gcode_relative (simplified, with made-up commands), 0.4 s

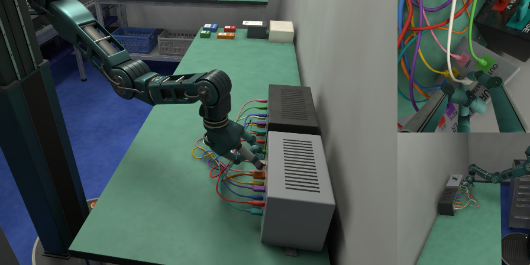R 682 -215 947, 70 9 -71, 71 7 70, 23, tips 0 29 107, 15 9 154, -11 6 152. Base. Camera 661 -892 1488, -15 82 -56, 98 18 -1

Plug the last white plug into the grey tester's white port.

G91 G1 X-5.3 Y0.2 Z0.2 A0.0 B0.0 C0.0 S8.4
M100 (base) -0.3 0.0 0.0
